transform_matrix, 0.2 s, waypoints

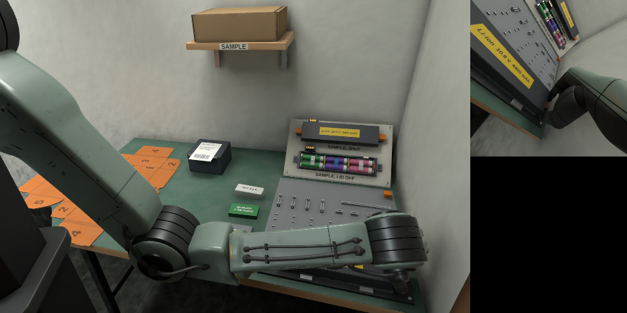R 33 -652 33, -10 -34 -93, 91 -41 5, 15, tips 19 32 149, 20 79 150, 8 53 83, -13 49 75. Base. Camera -344 -315 578, 86 -4 -51, -9 -99 -6
matrix: 0.402 0.910 -0.101 0.033 0.844 -0.411 -0.345 -0.652 -0.355 0.054 -0.933 0.033; gripper: 0.015; thumb: 0.019 0.032 0.149; index: 0.020 0.079 0.150; middle: 0.008 0.053 0.083; ring: -0.013 0.049 0.075
base: 0.000 0.000 0.000

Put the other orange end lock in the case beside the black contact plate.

matrix: 0.402 0.910 -0.100 0.034 0.844 -0.411 -0.345 -0.652 -0.355 0.054 -0.933 0.039; gripper: 0.016; thumb: 0.019 0.033 0.149; middle: 0.008 0.054 0.087; ring: -0.013 0.048 0.078
